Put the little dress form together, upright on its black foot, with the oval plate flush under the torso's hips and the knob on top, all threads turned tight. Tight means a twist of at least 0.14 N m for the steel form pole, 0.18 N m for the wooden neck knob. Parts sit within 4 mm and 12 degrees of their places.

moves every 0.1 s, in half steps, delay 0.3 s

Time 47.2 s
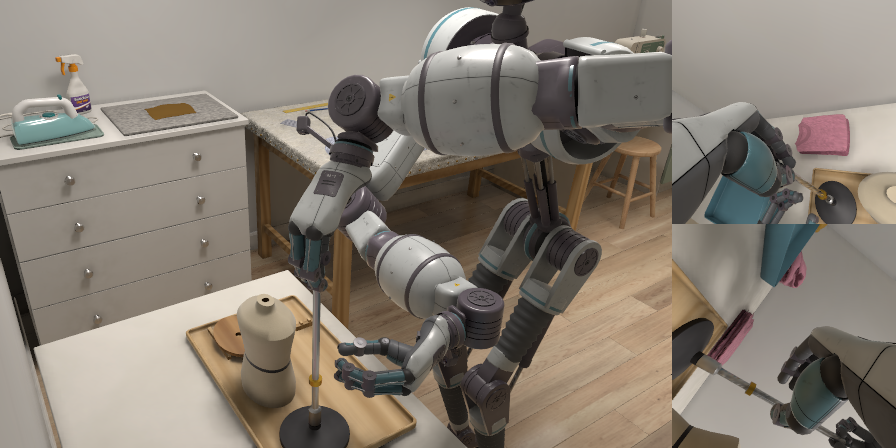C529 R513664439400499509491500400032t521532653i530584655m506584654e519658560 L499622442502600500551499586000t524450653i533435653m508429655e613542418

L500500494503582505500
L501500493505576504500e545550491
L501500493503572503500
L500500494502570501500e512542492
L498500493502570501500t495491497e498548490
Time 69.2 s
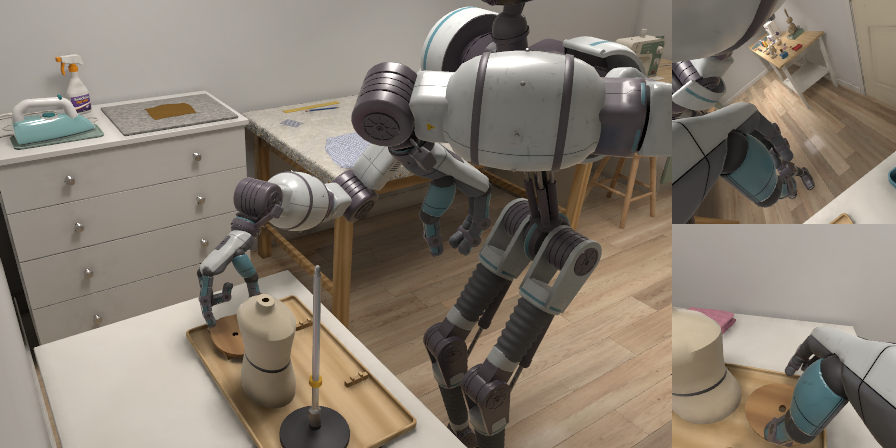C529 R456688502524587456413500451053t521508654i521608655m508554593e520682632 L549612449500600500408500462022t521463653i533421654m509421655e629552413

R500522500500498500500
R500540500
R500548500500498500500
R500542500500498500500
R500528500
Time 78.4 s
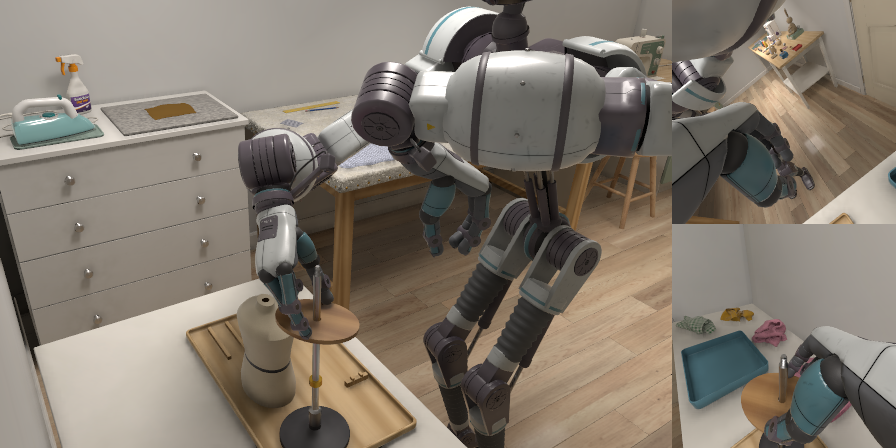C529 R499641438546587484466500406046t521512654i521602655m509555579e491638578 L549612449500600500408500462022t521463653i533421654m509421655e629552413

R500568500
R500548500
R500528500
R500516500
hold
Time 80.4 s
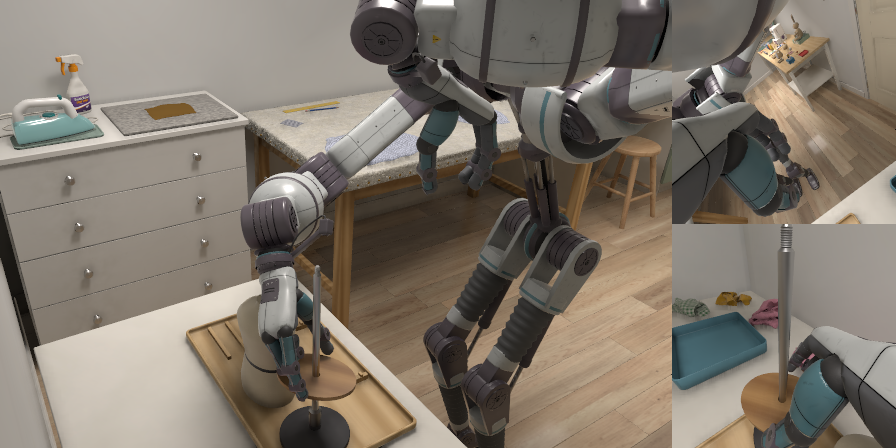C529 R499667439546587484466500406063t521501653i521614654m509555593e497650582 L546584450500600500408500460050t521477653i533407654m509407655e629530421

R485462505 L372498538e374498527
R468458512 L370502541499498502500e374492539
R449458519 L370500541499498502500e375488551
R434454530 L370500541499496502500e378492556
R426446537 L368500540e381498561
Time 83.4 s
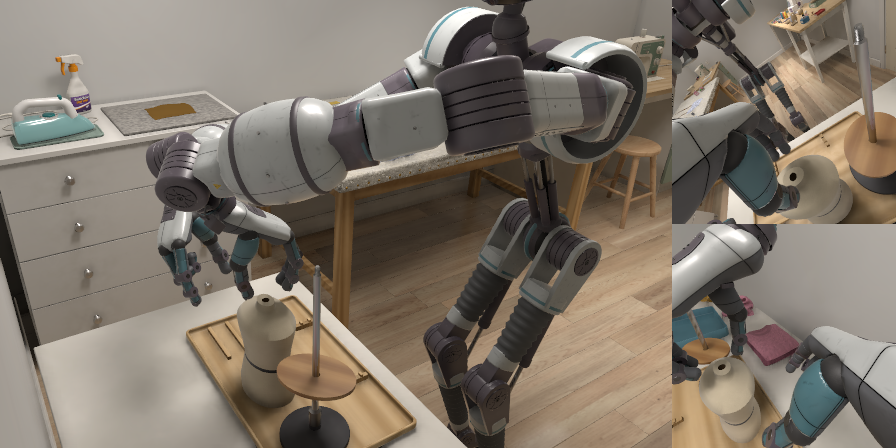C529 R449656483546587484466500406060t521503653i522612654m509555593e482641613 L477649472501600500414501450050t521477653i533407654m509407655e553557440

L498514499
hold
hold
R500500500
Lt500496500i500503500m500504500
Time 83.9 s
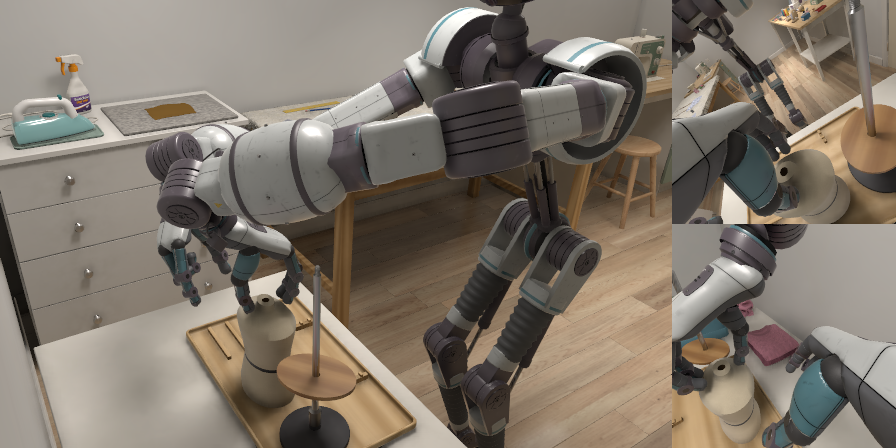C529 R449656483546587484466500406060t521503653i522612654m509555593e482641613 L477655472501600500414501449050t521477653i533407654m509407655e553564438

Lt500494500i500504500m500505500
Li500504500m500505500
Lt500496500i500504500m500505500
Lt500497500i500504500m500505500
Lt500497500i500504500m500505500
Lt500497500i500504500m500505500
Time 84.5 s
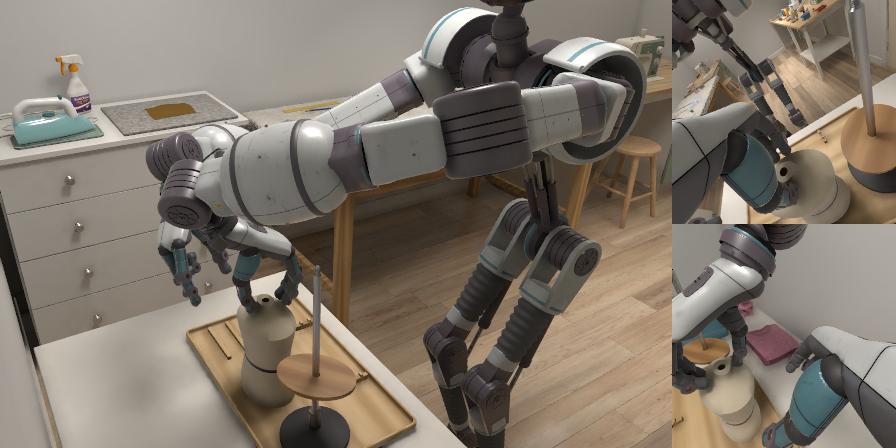C529 R449656483546587484466500406060t521503653i522612654m509555593e482642613 L477655472501600500414500449041t521472653i533410654m509411655e553564438

Lt500496500i500504500m500505500
Lt500501500i500504500m500505500
Lt500502500i500504500m500505500
Li500504500m500505500
Li500504500m500505500
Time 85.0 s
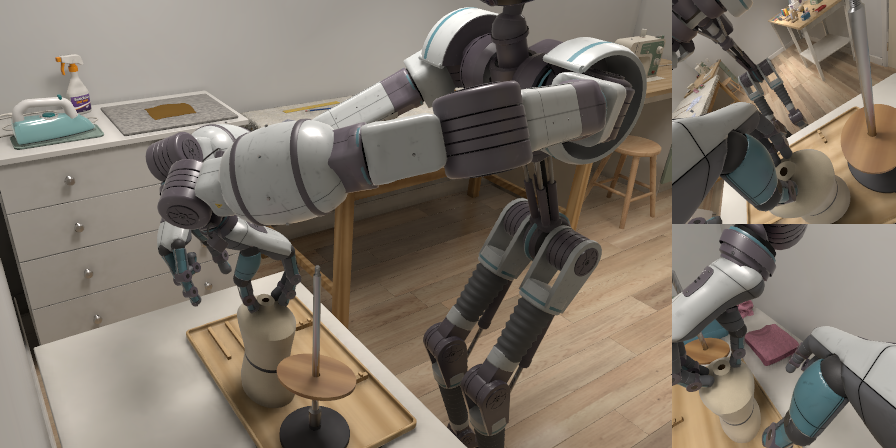C529 R449656483546587484466500406060t521503653i522612654m509555593e482641613 L477655472501600500414500449031t521469653i533416654m509419655e553564438

Li500504500m500506500
Li500504500m500501500
L500502500i500504500
Li500504500
Li500504500
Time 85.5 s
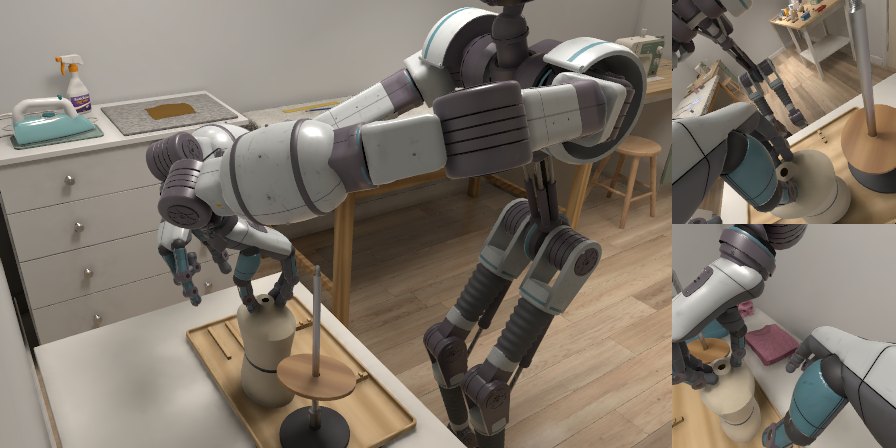C529 R449656483546587484466500406060t521503653i522612654m509555593e482641613 L477655472501600500414501449026t521471653i533422654m509426655e553564438

Li500502500
Lt501490498i500503498m500504498
Lt501481496i499507497m499508496
Lt502474493i498510496m499511495
Lt502477494
Lt502477494i498511496m499512495
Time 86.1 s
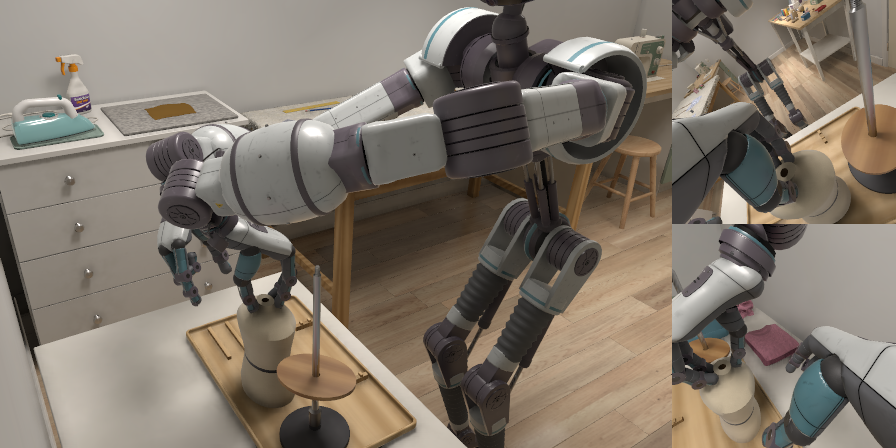C529 R449656483546587484466500406060t521503653i522612654m509555593e482642613 L477655472501600500414500449023t521470653i534427654m509426655e553564438

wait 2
L500496500
L500488500
L502470501500498500500
L506450500500496500500e515472495
L513420498500492500500e528456489
L521398494500488500500e537446484
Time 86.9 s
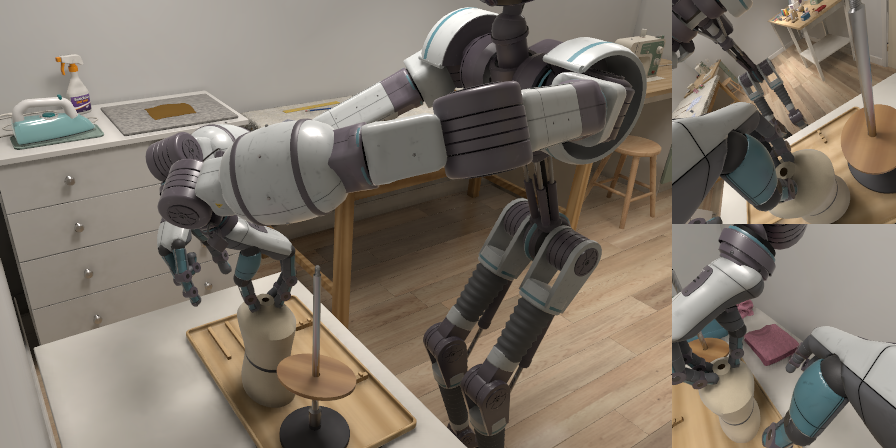C529 R449656483546587484466500406060t521503653i522612654m509555593e482642613 L477655472501600500414501449020t521467653i534427654m508427654e553564438

L529380494500484500500e551444478
L535374493500480500500e558444476
L536366492500476500500e564436478
L536368492501476498500e561440484
L538368490501478498500e560446486
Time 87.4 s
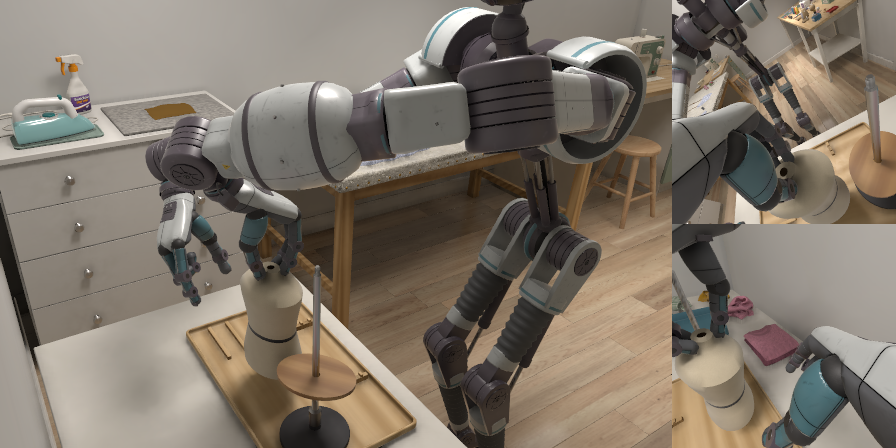C529 R449656484547587484466500406060t521503653i522612654m509555593e482641613 L481635471500600499419500442020t521467653i534427654m508427654e561554435

L536366492501478498500e560448488
L538368490501476498500e556448493
L538366490501476498500e555446497
L536370489500478500500e554452499
L533378483500478500500e548460499
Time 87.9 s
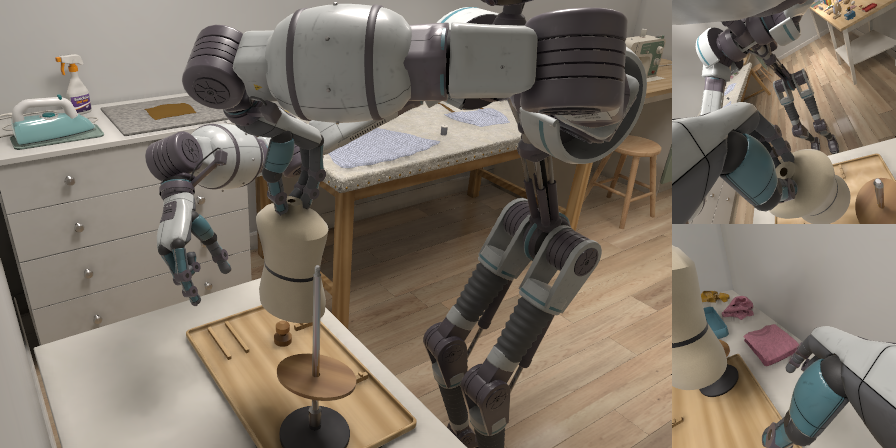C529 R449656483546587484466500406060t521503653i522612654m509555593e482641613 L490602468500600499432499427020t521467653i534427654m508427654e576539430

L527396463501478498500e541472498
L519416438501478498500e534480497
L510450411500478500500e524494494
L502472399500480500500e514504493
L499494412498484499500e504512493
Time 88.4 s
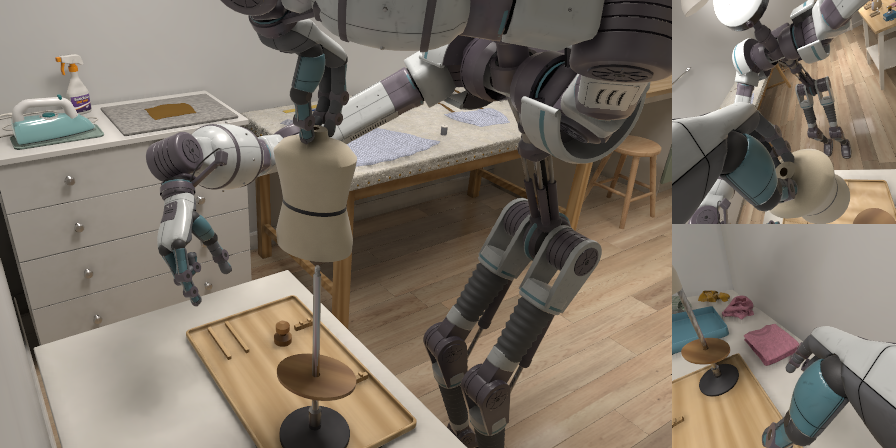C529 R449656484546587483466500406060t521503653i522612654m509555593e482641613 L499570464500600498448499415020t521467653i534427654m508427654e589528430

L499504436498490499500e500510494
L499508467e500504497
L499508489497498500500
L499504502
hold
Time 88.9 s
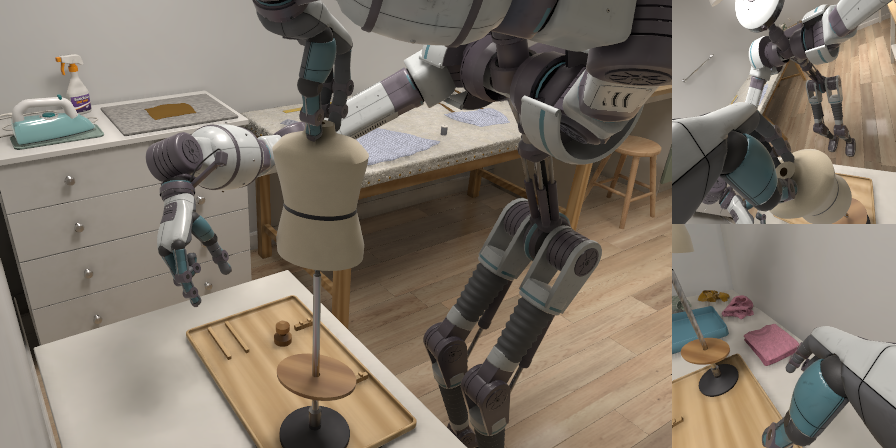C529 R449656483546587484466500406060t521503653i522612654m509555593e482641613 L499564443501600499462500408020t521467653i534427654m508427654e593529428

hold
Lt501477494i498511497
hold
L500500500500502500500
L503506500502504501500
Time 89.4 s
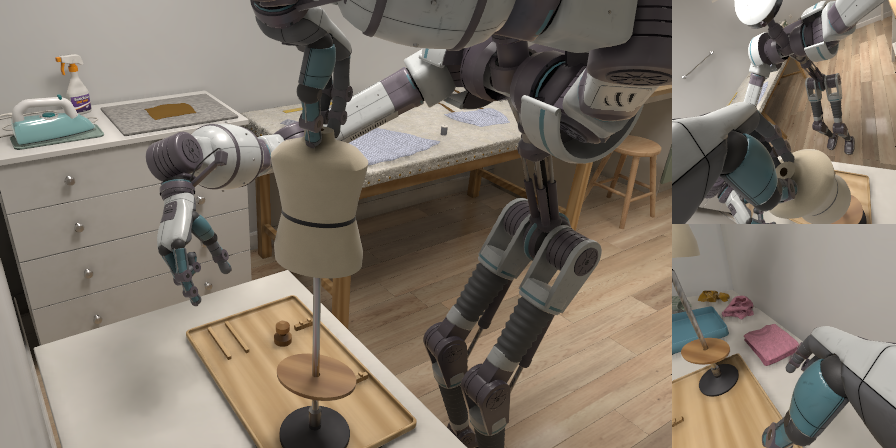C529 R449656484546587484466500406060t521503653i522612654m509555593e482641613 L499565442501600498463499407020t521467653i534427654m508427654e593529428

L504514498
L504522498500502503500
L503528500
L500530500500502500500e504508495
L500536500e502512494
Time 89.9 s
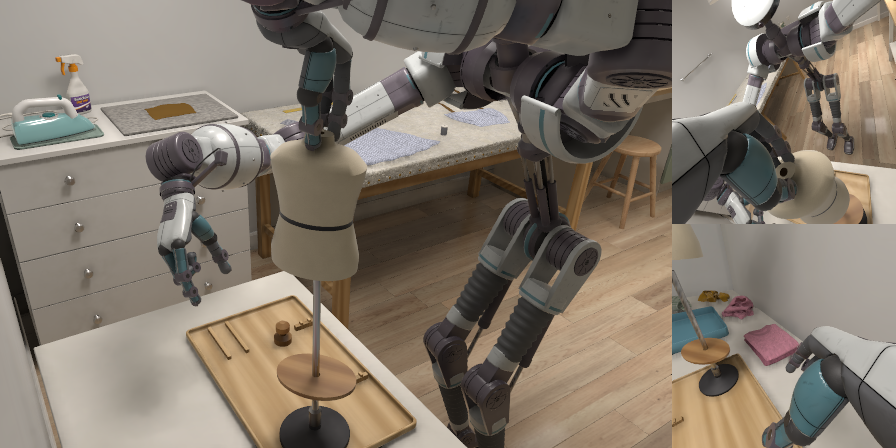C529 R449656484546587484466500406060t521503653i522612654m509555593e482641613 L500566441500600499461499408020t521467653i533427655m508427654e593530427

L499544502e504514493
L500560500e508522488
L500576500e507528485
L501590498e506532484
L500592500e506536484
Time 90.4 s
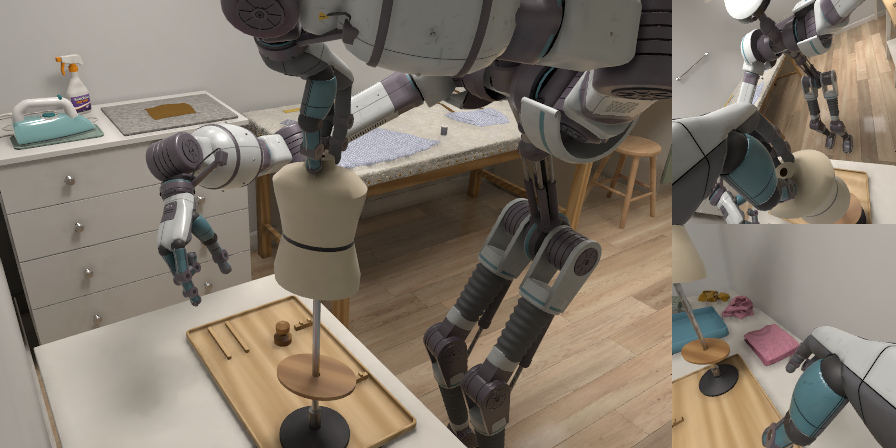C529 R449656484546587484466500406060t521503653i522612654m509555593e482641613 L500575441500600499460499408020t521467653i533427655m508427654e594534425

L498592499e506532487
L499592502e503534487
L500592500e503544484
L502590501e503556481
L501576498
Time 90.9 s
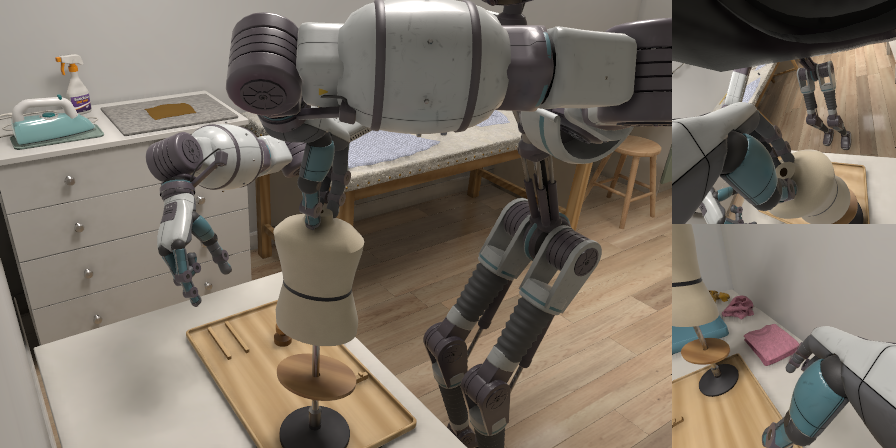C529 R449657483546587484466500406060t521503653i522612654m509555593e482641613 L500597441500600499460499408020t521468653i533427655m508427654e595541422

L500554500
L500534500
L500520503
L502510501
L500502500
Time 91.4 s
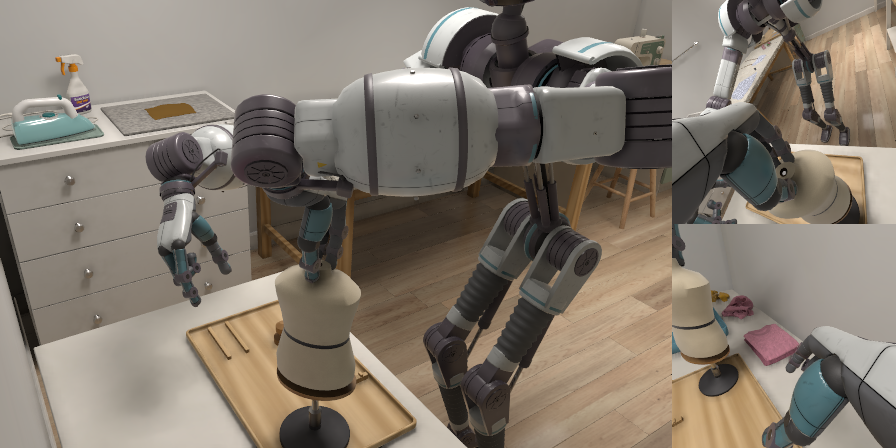C529 R449656483546587484466500406060t521503653i522612654m509555593e482642613 L500618441500600499460499408020t521468653i533427655m508427654e595552418

hold
hold
R495500509 L500502500t501488497i499505498m500506498
R490500521 Lt500499500i500501500m500501500
R480500541 Lt500501500i500499500m500499500
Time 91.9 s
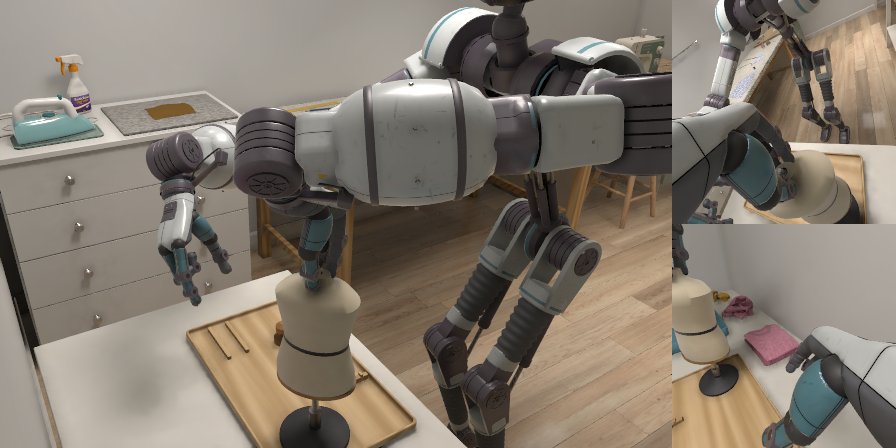C529 R449656483546587484466500406060t521503653i522612654m509555593e482641613 L500620441500600499460499408020t521467653i533427655m508427654e595554418

R475500557 Li500499500
R463500577 Lt500500499i500499500m500499500
R461500585 Li500498500m500498500
R461500582 L500494500t500504500i500494500m500494500
R468500570 L500484500498498499500t501507500i500487500m500485500
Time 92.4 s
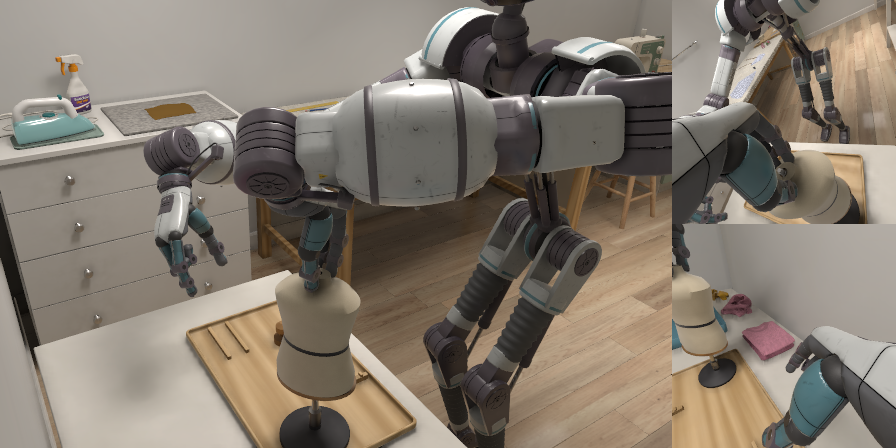C529 R445656492546587484466500406060t521503653i522612654m509555593e482642618 L500620441499600499460499408024t521470653i533426655m508425654e595554418

R477498549 L500464500500496500500t501509501i500486500m500484500e503484503
R487500531 L500448500500492500500t501499500i500496500m501496500e512476505
L500422500500478500500t500499500i500498500m501499500e521470503
R499504507 L500410500500464500500t500502500i500497500m501498500e531468500
L499398502502450501500t500503500i500495500m500496500e544466498
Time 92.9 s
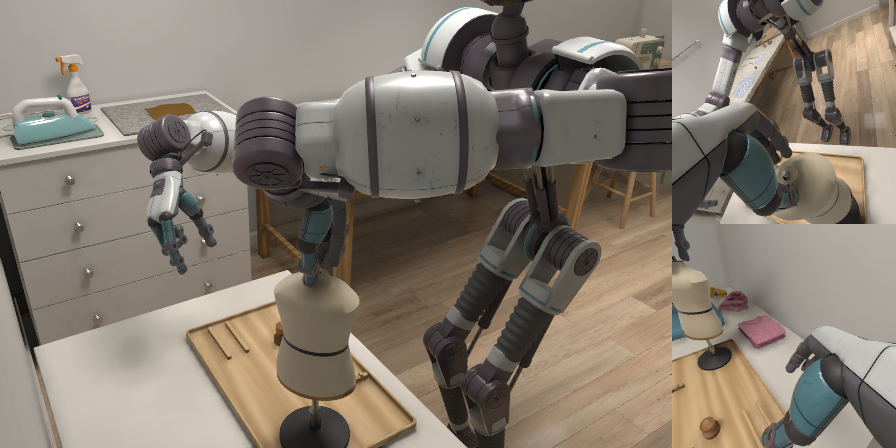C529 R437656509546587483466500406060t521503653i522612654m509555593e482642631 L500616442500600499462499408045t521477653i533413655m508411654e596553418

R500496500 L499404504502438501500t500502500e556478493
L497444516503432500500t500499500e560506486
L492482525503430500500t500498500e561514484
L486534541503430500500e560516486
L481568550502430501500e559516487
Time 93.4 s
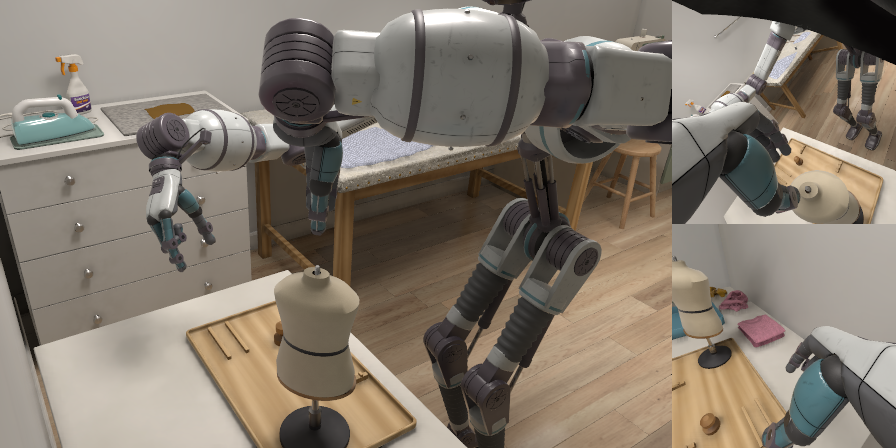C529 R437657511547587484466500406060t521503653i522612654m509555593e482642632 L499594442500600498500498400048t521477653i533409655m509409654e605545418

L480596560502430501500
L481602562502428501500e540532487
L481602562502430501500e529524491
L482598558500434503500
L483586554500440503500
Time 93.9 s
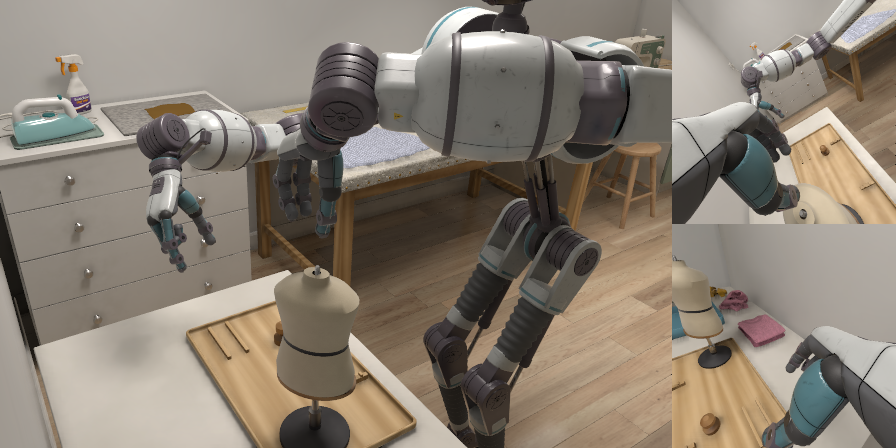C529 R436656511546587484466500406060t521503653i522612654m509555593e482642632 L496606454502600499558498418046t521476653i533409655m509409654e618548415

L485576551500448503500
L486570546500454503500
L489570543500454503500e468490507
L489572541499454502500e462520499
L489572541500454500500e456544493
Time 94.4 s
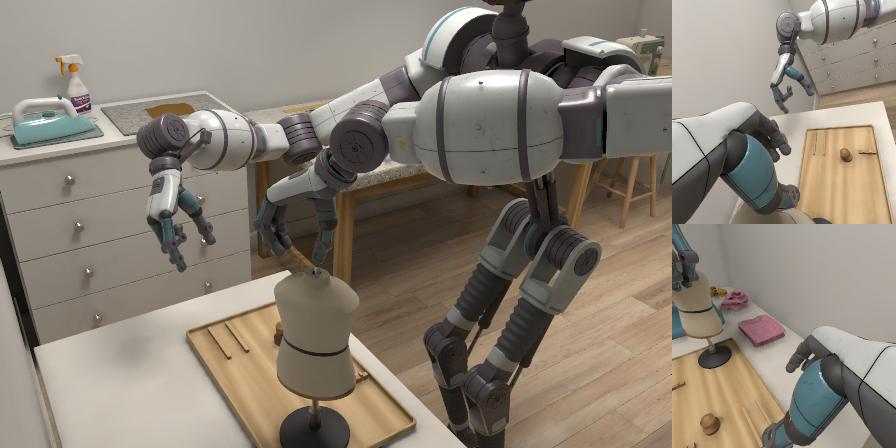C529 R437656511546587484466500406060t521503653i522612654m509555593e482642632 L492627467502600500591498459046t521476653i533409655m509409654e619548415

L488578542500452500500e444562491
Re500500500 L485582548499446502500e426556500
L486592554497440500500
L480596560497434500500
L479602564497430500500e360556538
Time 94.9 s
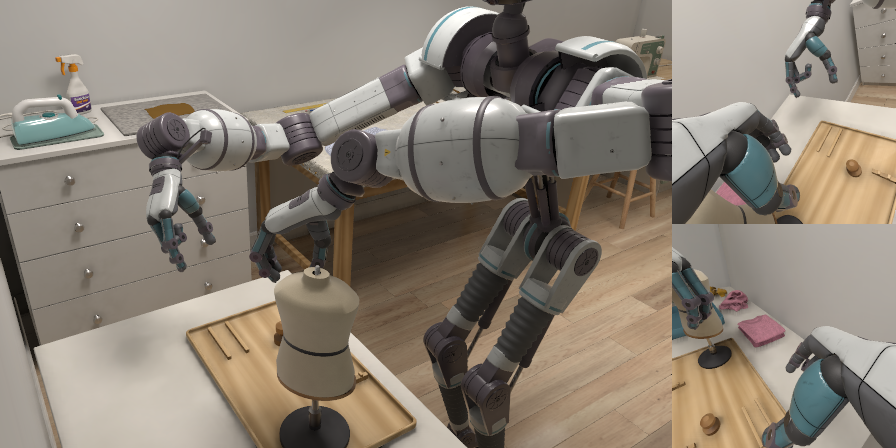C529 R437656511546587484466500406060t521503653i522612654m509555593e482641632 L489645477501600501600499500046t521476653i533409655m509409654e609553415

L479608564499428502500e349564553
L481604562499430502500e353568564
L483596557497436500500e367572565
L487578549497446500500e393570563
L493558536497460500500e424554548
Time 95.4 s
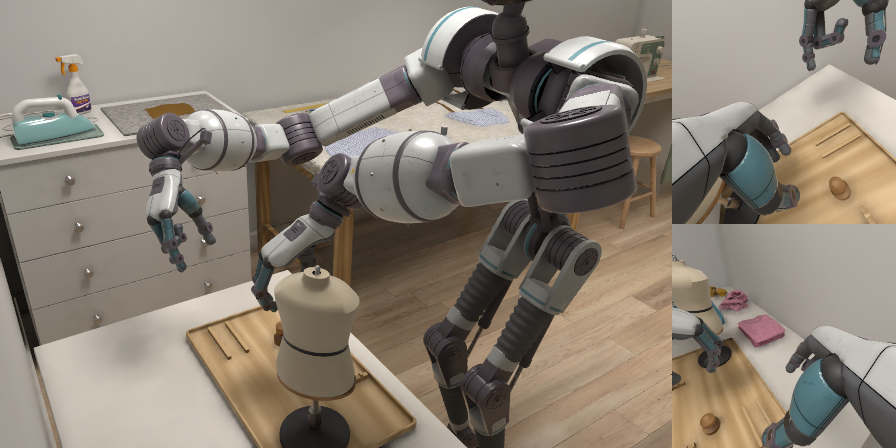C529 R436656511546587484466500406060t521503653i522612654m509555593e482642632 L484669492500600502583499556046t521476653i533409655m509409654e579567421

L495536522497476500500
L499518510498490499500
L500506506
L500500500
hold
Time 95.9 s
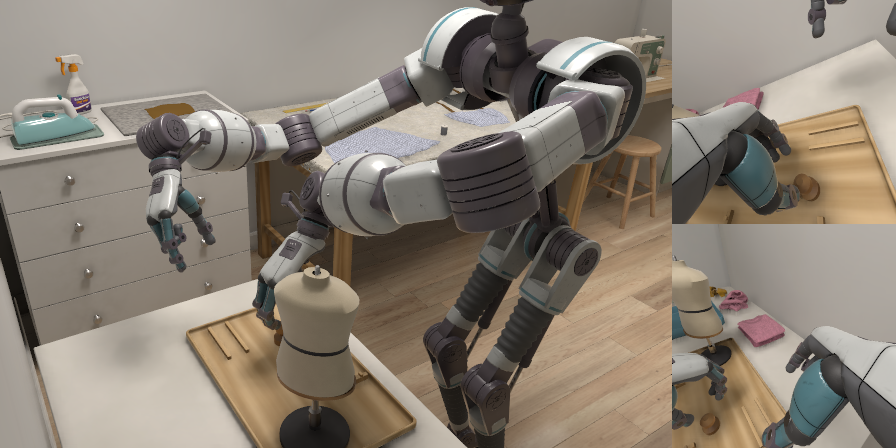C529 R436657511546587484466500406060t521503653i522612654m509555593e481642632 L481684501499600501558499582046t521476653i533409655m509409654e557581434

hold
hold
L500506506
L498516511497504500500
L498530514
L498538511498504499500
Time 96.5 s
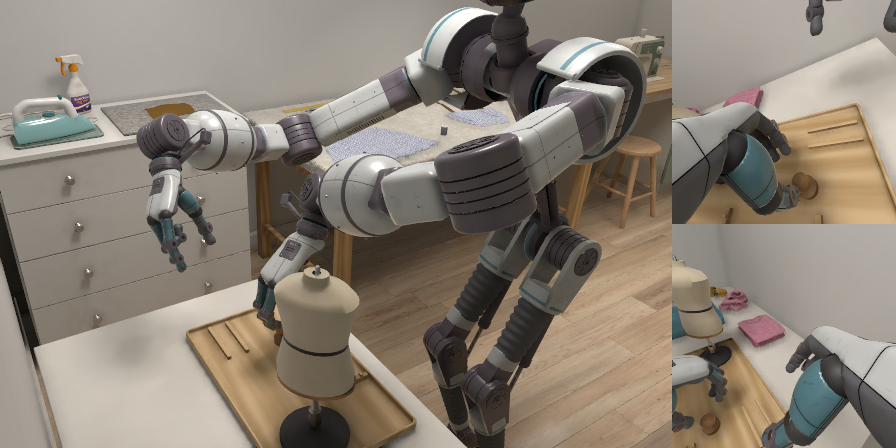C529 R436656511546587484466500406060t521503653i522612654m509555593e481642632 L481684502499600501558499582046t521476653i533409655m509409654e556582434

L499540507e488520511
L500534503500502500500e492514509
L500522500
L500514500
L502508501
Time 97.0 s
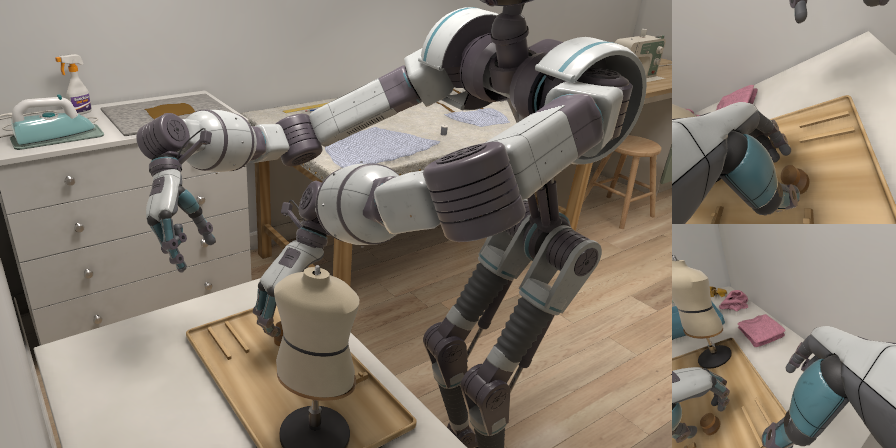C529 R436656511546587484466500406060t521503653i522612654m509555593e481642632 L481691504500600500560500580046t521476653i533409655m509409654e553586437

hold
hold
Lt500498500i500502500m500502500
Lt500495500i500505500m500505500
hold
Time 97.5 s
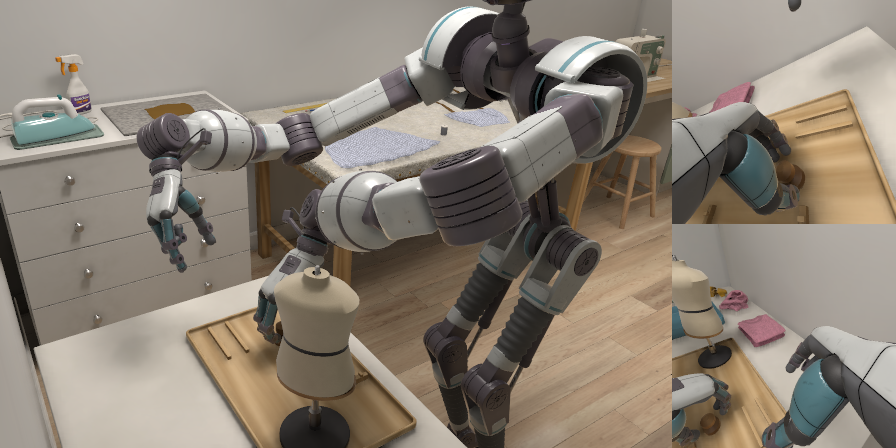C529 R437656511546587484466500406060t521503653i522612654m509555593e482642632 L481695505500600500560500580046t521476653i533409655m509409654e552588438

Lt500496500i500505500m500505500
Lt500496500i500505500m500505500
Lt500496500i500505500m500505500
Lt500496500i500505500m500505500
Lt500496500i500505500m500505500
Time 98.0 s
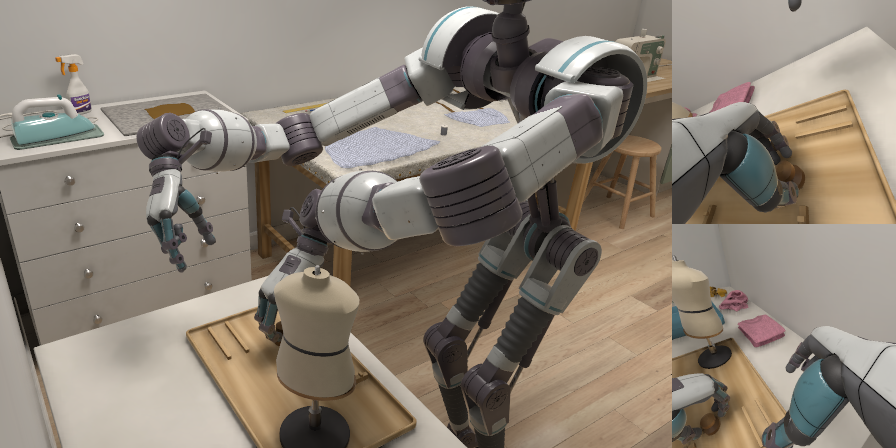C529 R437656511546587484466500406060t521503653i522612654m509555593e482642632 L481694505500600500560500580036t522471653i533415655m509415654e552588438

Lt500496500i500505500m500505500
Lt500496500i500505500m500505500
Lt499501500i500506500m500500499
Lt500495499i500502499m500502499
Lt501488497i499504498m500505498
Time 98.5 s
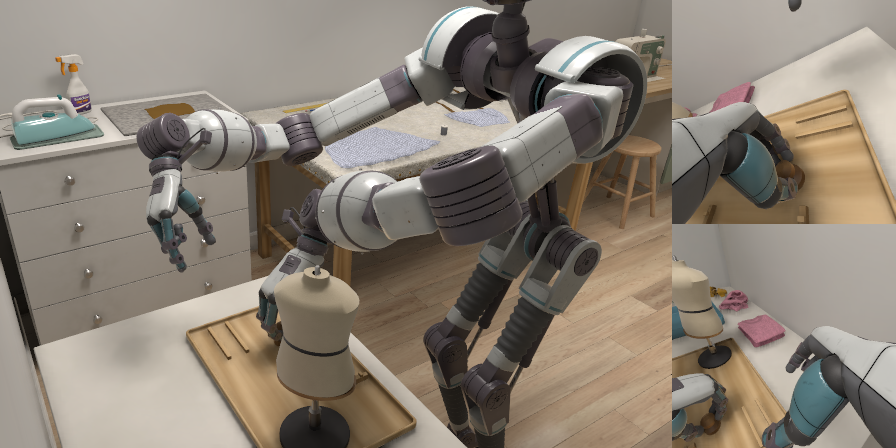C529 R437656511546587484466500406060t521503653i522612654m509555593e482642632 L481694505500600500560500580024t522466653i533422655m509421655e552588438

Lt502482496i499505498m500507498
Lt501487497i499505498m500506498
Lt501487497i499506498
Lm499507498
hold
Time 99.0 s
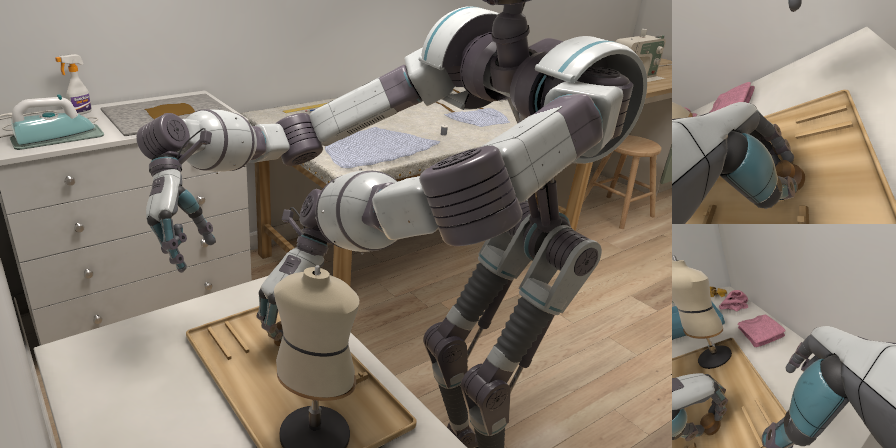C529 R437656511546587484466500406060t521503653i522612654m509555593e482642632 L481694505500600500560500580021t522465653i534423655m509422654e552588438

Lt501486496
Li499507498m500507497
L500498500t501485496
L500494500
L501484498
